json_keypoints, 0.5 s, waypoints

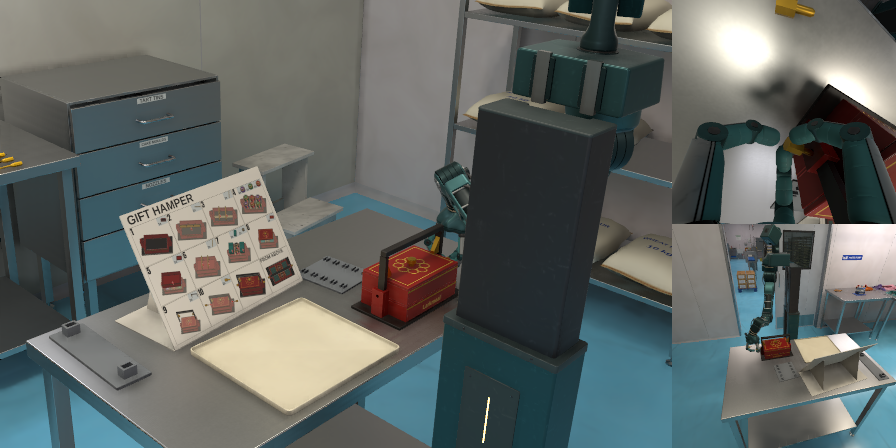R 264 413 46, -12 5 -99, -99 -2 12, 14, tips 0 -14 135, 14 8 136, -14 8 136. Base. Camera -1283 -625 936, 68 62 -40, 69 -73 4
{"arm": {"points": [278.5, 406.5, 165.2, 280.5, 413.2, 44.2, 246.9, 412.7, 48.4], "thumb": [0.0, -14.2, 134.6], "index": [13.7, 7.9, 135.8], "middle": [-13.6, 7.9, 135.5]}, "base": [0.0, 0.0, 0.000]}

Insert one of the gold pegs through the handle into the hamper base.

{"arm": {"points": [273.9, 406.8, 164.9, 270.0, 413.2, 44.7, 250.1, 412.8, 47.0], "thumb": [0.0, -14.6, 134.4], "index": [10.8, 6.5, 133.8], "middle": [-9.9, 6.0, 133.5]}}
